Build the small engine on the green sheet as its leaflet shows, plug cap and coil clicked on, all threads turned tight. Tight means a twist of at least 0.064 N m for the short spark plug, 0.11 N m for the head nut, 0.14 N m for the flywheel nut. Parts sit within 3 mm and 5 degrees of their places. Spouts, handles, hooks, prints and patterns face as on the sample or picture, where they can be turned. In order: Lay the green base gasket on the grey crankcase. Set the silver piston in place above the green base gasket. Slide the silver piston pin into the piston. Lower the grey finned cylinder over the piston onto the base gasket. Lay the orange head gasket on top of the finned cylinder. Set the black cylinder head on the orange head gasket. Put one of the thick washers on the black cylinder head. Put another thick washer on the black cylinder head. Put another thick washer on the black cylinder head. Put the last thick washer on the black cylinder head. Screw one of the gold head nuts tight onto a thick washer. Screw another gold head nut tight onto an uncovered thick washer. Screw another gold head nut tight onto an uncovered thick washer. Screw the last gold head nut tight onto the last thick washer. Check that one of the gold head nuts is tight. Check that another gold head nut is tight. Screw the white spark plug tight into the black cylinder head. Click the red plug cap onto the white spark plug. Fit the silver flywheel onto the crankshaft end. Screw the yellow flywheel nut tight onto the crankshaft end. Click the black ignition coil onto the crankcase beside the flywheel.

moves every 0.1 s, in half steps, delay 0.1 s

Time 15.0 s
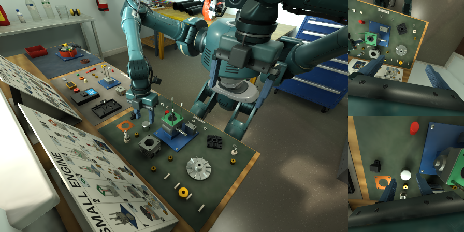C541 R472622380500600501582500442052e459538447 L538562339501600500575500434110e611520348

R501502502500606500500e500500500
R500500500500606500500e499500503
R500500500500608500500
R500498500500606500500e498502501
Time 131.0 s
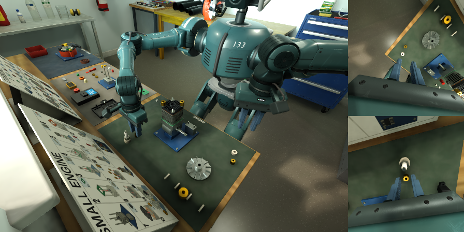C541 R464633369500600501426499567027e454569442 L555591341501600501403501523024e629537341

R498510501
hold
hold
hold
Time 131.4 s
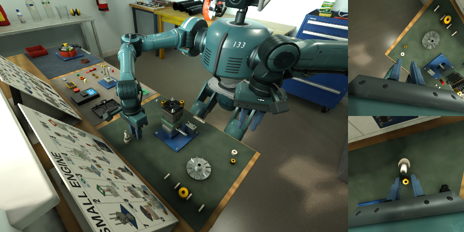C541 R463635370500600501426499567027e454570442 L555591341501600501403501523024e629537341

R500500500500500500482
hold
hold
hold
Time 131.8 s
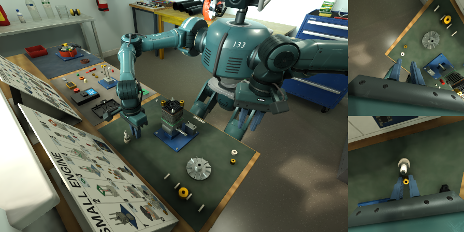C541 R463635370500600501426499567015e454570442 L555591341501600501403501523024e629537341

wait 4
R500484500
R502466499
R508436498500502500500
R517416498
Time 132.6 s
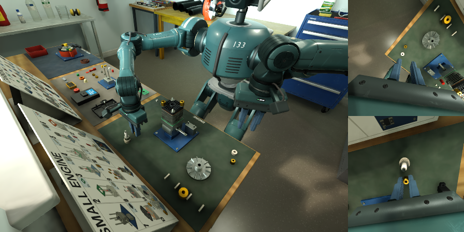C541 R464628369500600501427499568015e454567443 L555591341501600501403501523024e629537341

R530396494500504500500
R547390492500506500500
R562390489500506500500
R572394488500506500500
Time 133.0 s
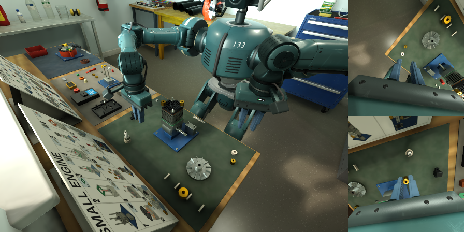C541 R473606367500600500429500570015e457556440 L555591341501600501403501523024e629537341

R579404487502506499500e540442468
R585414486502506499500
R585432486
R577456488500504500500
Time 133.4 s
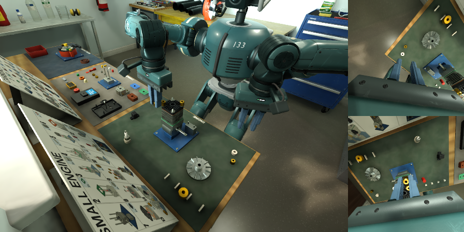C541 R488589365500600501432499573015e464548435 L555591341501600501403501523024e629537341

R560488490
R543514492
R523528497
R508526498
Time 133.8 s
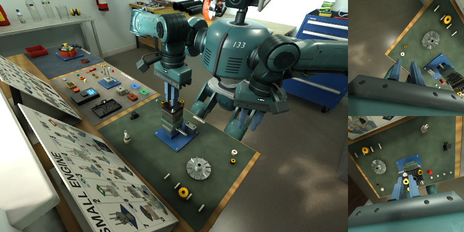C541 R500588363500600501433499574015e470545429 L555591341501600501403501523024e629537341

R500516500
hold
hold
hold
R500504500
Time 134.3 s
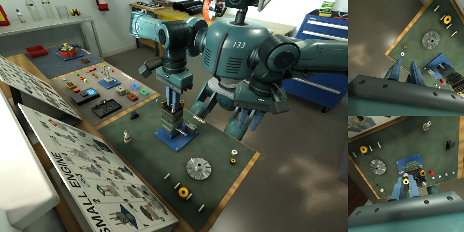C541 R500590363500600501433499574015e469546429 L555591341501600501403501523024e629537341

R500510500
R500514500
R498512501
R500512500
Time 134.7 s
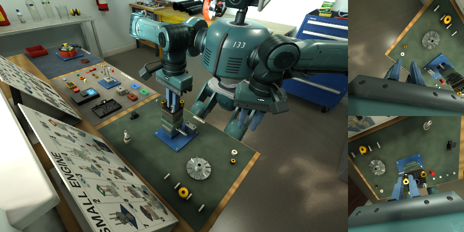C541 R499593363500600501433499574015e469547429 L555591341501600501403501523024e629537341

R500510500
hold
R500504500
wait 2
R500504500500524500500
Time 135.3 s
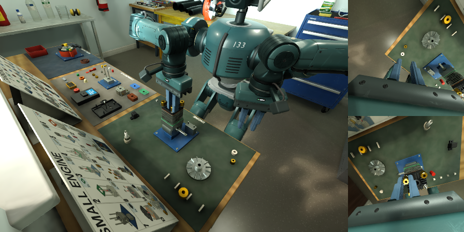C541 R500594363500600501433499574015e468548429 L555591341501600501403501523024e629537341

R500504500500550500500
R500504500500580500500
R500504500500600500500
R500504500500612500500
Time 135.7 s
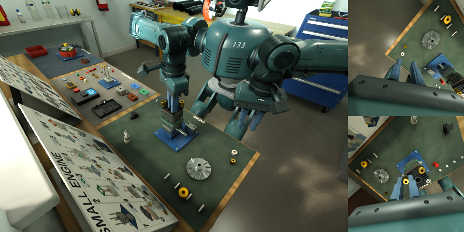C541 R499594363500600501477499597015e469547430 L555591341501600501403501523024e629537341

R500504500500616500500e504480504
R500504500500616500500
R500504500500612500500
R499504498500592500500
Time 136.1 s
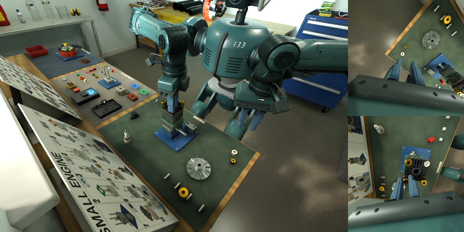C541 R499594363500600500555500583015e469543431 L555591341501600501403501523024e629537341

R499504498500568500500
R499504498500538500500
hold
hold
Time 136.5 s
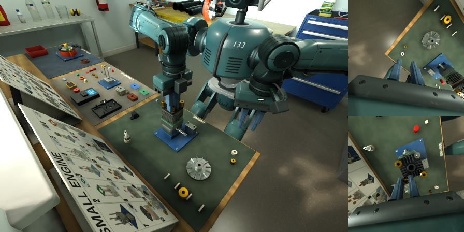C541 R499594363500600501579500562015e470542431 L555591341501600501403501523024e629537341

hold
R499504498500500500510
R499504498500500500504
hold
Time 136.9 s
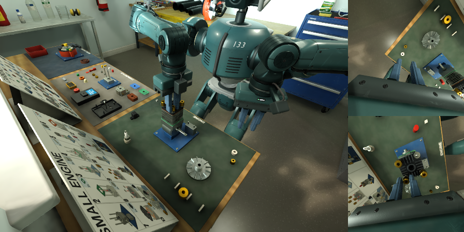C541 R499594363500600501579500562021e470542431 L555591341501600501403501523024e629537341

hold
hold
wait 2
R510500488
R517502480
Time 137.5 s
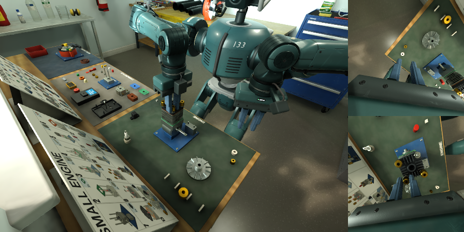C541 R499594363500600500579500562019e471542430 L555591341501600501403501523024e629537341

R513502495
R497502520
R475500535
R468500539
